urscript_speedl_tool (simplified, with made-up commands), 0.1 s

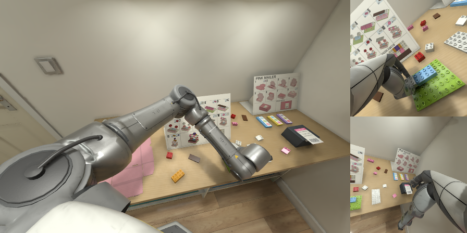R 534 204 240, 0 100 0, 48 0 88, 104, tips 9 -10 133, 25 112 135, 7 113 135, -11 113 131. L 288 606 340, 0 100 0, 17 0 -98, 14, tips 15 -30 134, 16 -72 135, 7 -49 68, -11 -46 60. Base. Head 29 41. Camera 638, 0 66 75, 100 0 0

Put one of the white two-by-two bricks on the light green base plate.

right: speedl(in_tool([0.000, 0.000, 0.000, 0.00, 0.00, 0.00]), a=5)
right: rq_move(0)
right: set_thumb([0.000, 0.000, 0.000])
right: set_index([0.000, 0.000, 0.000])
right: set_middle([0.000, 0.000, 0.000])
right: set_ring([0.000, 0.000, 0.000])
left: speedl(in_tool([-0.001, 0.011, 0.002, 0.00, 0.00, 0.00]), a=5)
left: rq_move(254)
left: set_thumb([0.000, 0.000, 0.000])
left: set_index([0.000, 0.000, 0.000])
left: set_middle([0.000, 0.000, 0.000])
left: set_ring([0.000, 0.000, 0.000])
set_base([0.000, 0.000, 0.00])
set_head([0.00, 0.00])
